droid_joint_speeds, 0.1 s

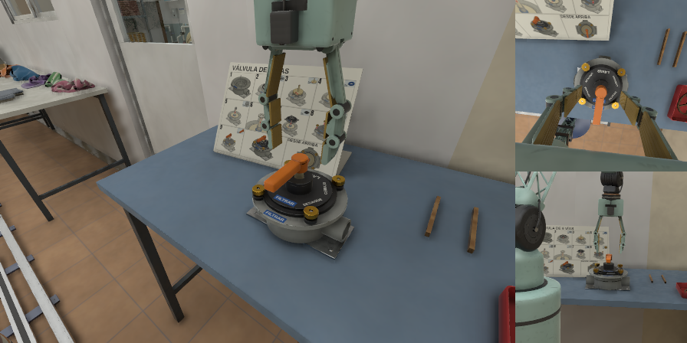R joints 25 31 115 0 34 -25, 639 -285 198, 0 0 -100, 0 -100 0, 98. Torso joints 157. Base. Camera 276 -490 406, 64 55 -54, 62 -78 -6

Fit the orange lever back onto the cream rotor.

[0.00, -0.31, 0.06, 0.00, 0.21, 0.00, 0.25, 0.000, 0.000, 0.000, 0.00]
